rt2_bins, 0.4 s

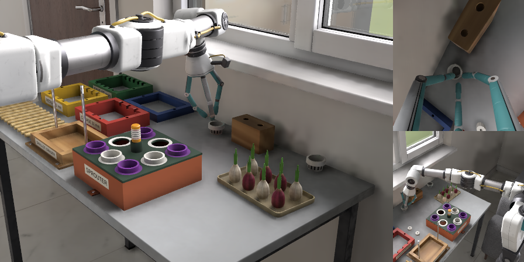R 814 83 67, 28 1 -96, -96 -1 -28, 21, tips 0 -17 199, 15 8 199, -15 8 199. Base. Camera -128 -1004 605, 59 72 -38, 78 -63 0

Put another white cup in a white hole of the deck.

0 128 128 108 128 128 128 235 128 132 128 125 126 128 131 126 128 128 128 128
